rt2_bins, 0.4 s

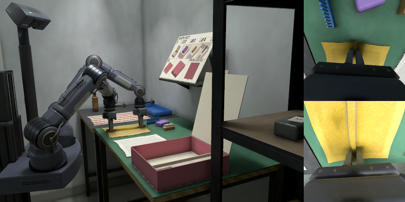R 340 220 815, 0 0 -100, 22 -97 0, 12. L 524 262 816, 0 0 -100, 24 -97 0, 8. Base. Camera 361 -1300 1262, 15 97 -18, 99 -15 -3

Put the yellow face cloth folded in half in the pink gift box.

0 128 128 129 128 128 128 241 127 128 131 128 128 128 242 128 128 128
